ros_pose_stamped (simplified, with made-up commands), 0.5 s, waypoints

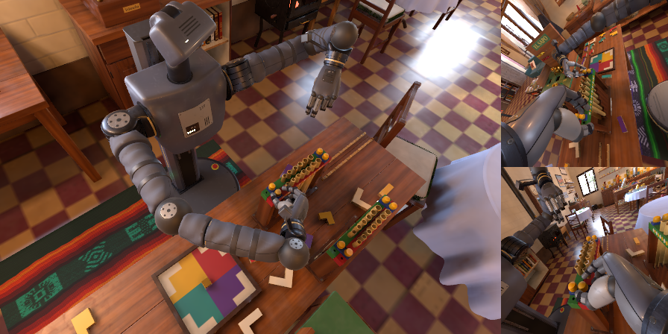R 507 31 1020, -84 13 -53, 13 99 3, 15, tips 15 26 124, 15 68 125, 6 44 70, -10 41 62, -22 39 56. L 380 280 1121, 2 -2 -100, -49 87 -2, 25, tips 15 -27 125, 24 -67 125, 6 -67 126, -10 -40 66, -22 -38 59. Base. Camera 685 -312 1730, -36 40 -84, 65 75 8
right_pose: {position: {x: 0.5067, y: 0.0313, z: 1.0205}, orientation: {x: -0.050, y: -0.874, z: -0.044, w: 0.481}}
right_gripper: {position: 0.0147}
right_thumb: {thumb_x: 0.0147, thumb_y: 0.0264, thumb_z: 0.1240}
right_index: {index_x: 0.0151, index_y: 0.0681, index_z: 0.1252}
right_middle: {middle_x: 0.0064, middle_y: 0.0442, middle_z: 0.0697}
right_ring: {ring_x: -0.0098, ring_y: 0.0409, ring_z: 0.0617}
right_little: {little_x: -0.0215, little_y: 0.0389, little_z: 0.0563}
left_pose: {position: {x: 0.3801, y: 0.2805, z: 1.1211}, orientation: {x: -0.252, y: 0.968, z: -0.010, w: 0.006}}
left_gripper: {position: 0.0249}
left_thumb: {thumb_x: 0.0147, thumb_y: -0.0270, thumb_z: 0.1245}
left_index: {index_x: 0.0235, index_y: -0.0667, index_z: 0.1252}
left_middle: {middle_x: 0.0060, middle_y: -0.0673, middle_z: 0.1258}
left_ring: {ring_x: -0.0101, ring_y: -0.0403, ring_z: 0.0656}
left_little: {little_x: -0.0217, little_y: -0.0385, little_z: 0.0592}
base: {forward: 0.0000, left: 0.0000, turn_left: 0.000}

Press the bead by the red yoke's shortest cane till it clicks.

right_pose: {position: {x: 0.5064, y: 0.0318, z: 1.0317}, orientation: {x: -0.050, y: -0.874, z: -0.044, w: 0.482}}
right_gripper: {position: 0.0142}
right_thumb: {thumb_x: 0.0144, thumb_y: 0.0257, thumb_z: 0.1241}
right_index: {index_x: 0.0153, index_y: 0.0681, index_z: 0.1249}
right_middle: {middle_x: 0.0065, middle_y: 0.0441, middle_z: 0.0737}
right_ring: {ring_x: -0.0097, ring_y: 0.0409, ring_z: 0.0654}
right_little: {little_x: -0.0212, little_y: 0.0387, little_z: 0.0591}
left_pose: {position: {x: 0.3798, y: 0.2805, z: 1.1211}, orientation: {x: -0.252, y: 0.968, z: -0.010, w: 0.006}}
left_thumb: {thumb_x: 0.0147, thumb_y: -0.0273, thumb_z: 0.1245}
left_index: {index_x: 0.0235, index_y: -0.0668, index_z: 0.1257}
left_middle: {middle_x: 0.0059, middle_y: -0.0676, middle_z: 0.1258}
left_ring: {ring_x: -0.0102, ring_y: -0.0408, ring_z: 0.0650}
left_little: {little_x: -0.0213, little_y: -0.0385, little_z: 0.0591}
